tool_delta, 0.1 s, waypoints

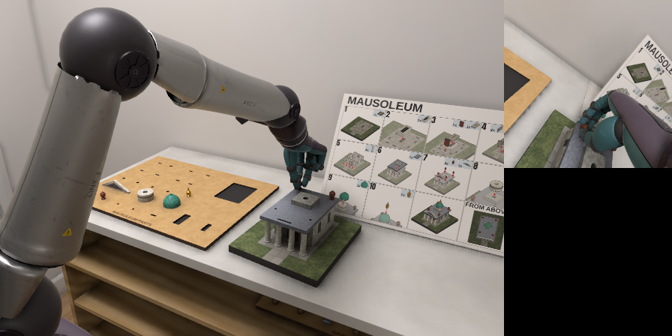R 108 383 810, 5 100 3, 55 -5 83, 5, tips 15 36 124, 24 57 125, 6 55 125, -10 43 56, -22 42 51. Base. Camera 486, 0 40 92, 100 0 0

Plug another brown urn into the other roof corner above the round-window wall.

R500500502500500500495t501510497i499494498m500496499r500500500l501499501 B500500500
